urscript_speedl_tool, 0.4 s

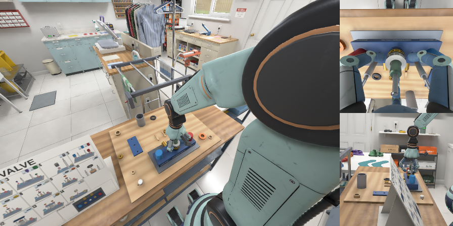R 29 529 320, 2 100 0, -100 1 -4, 55, tips 0 -36 137, 31 18 137, -31 17 137. Base. Camera 634, 0 70 72, 100 0 0

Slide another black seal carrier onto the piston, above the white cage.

speedl(in_tool([-0.014, -0.003, -0.180, 0.00, 0.00, 0.00]), a=5)
rq_move(169)
set_thumb([0.000, 0.012, -0.005])
set_index([-0.010, -0.005, -0.003])
set_middle([0.011, -0.006, -0.003])
set_base([0.000, 0.000, 0.000])
